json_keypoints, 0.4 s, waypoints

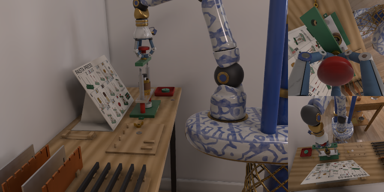R 432 -208 1065, 1 0 -100, -47 88 0, 6, tips 0 -14 132, 10 6 132, -7 3 132. Base. Camera 207 1108 1273, 17 -94 -29, -99 -16 -5
{"arm": {"points": [430.7, -208.1, 1185.3, 437.9, -219.1, 1065.3, 425.6, -196.0, 1065.3], "thumb": [0.0, -13.7, 131.9], "index": [10.1, 6.1, 132.1], "middle": [-6.9, 3.5, 131.8]}, "base": [0.0, 0.0, 0.000]}

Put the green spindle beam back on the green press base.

{"arm": {"points": [431.1, -208.2, 1172.2, 436.9, -216.5, 1052.2, 427.5, -198.9, 1052.2], "thumb": [0.0, -1.4, 122.5], "index": [-7.9, -5.8, 115.1], "middle": [9.5, -5.4, 117.0]}, "base": [-0.1, 0.1, 0.000]}
